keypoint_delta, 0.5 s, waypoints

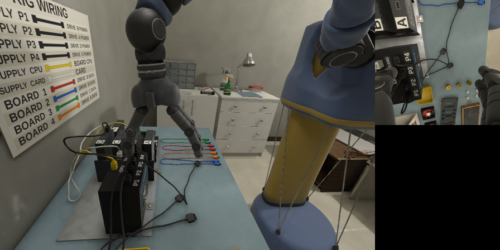R -46 234 369, 14 99 -1, 99 -14 -7, 152, tips 0 -92 176, 15 91 178, -15 90 178. Base. Camera 1231, 3 41 91, 100 -7 0

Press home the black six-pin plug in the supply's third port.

R495491499505499500496500501t500500500i500499500m500500500 B500500500
